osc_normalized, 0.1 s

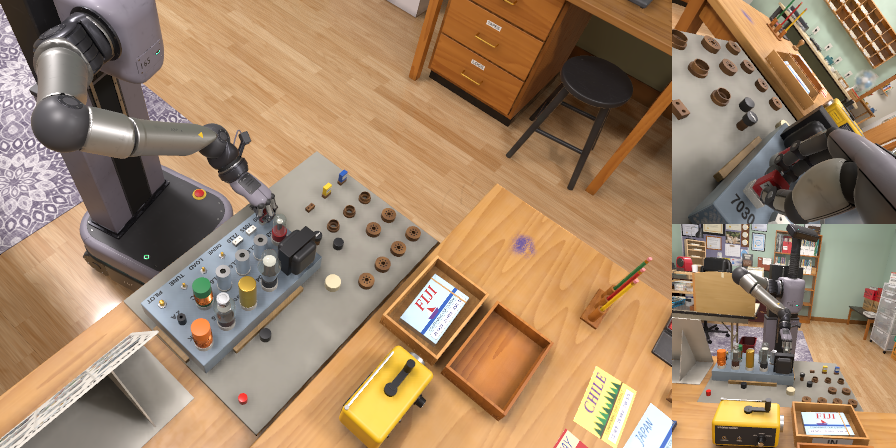R 507 -149 95, 14 -1 -99, 98 -17 14, 6, tips 12 30 104, 19 49 105, 4 48 105, -8 36 47. Base. Camera 864 -747 1089, -17 54 -82, 89 44 11

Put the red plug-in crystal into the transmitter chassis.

[-0.006, -0.005, -0.017, 0.000, 0.000, 0.000, 1.00, 0.000, 0.000, 0.000, 0.000, 0.000, 0.000, 0.000, 0.000, 0.000, 0.000, 0.000, 0.000, 0.000, 0.000, 0.000]
